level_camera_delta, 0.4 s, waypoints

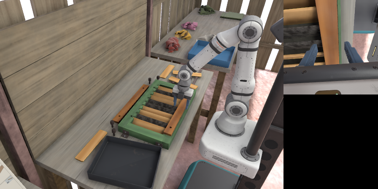R 247 838 1059, 1 100 0, 90 -1 -43, 62. Base. Camera 1733, 1 58 81, 100 -2 0

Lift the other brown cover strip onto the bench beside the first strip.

R499533501500500500492
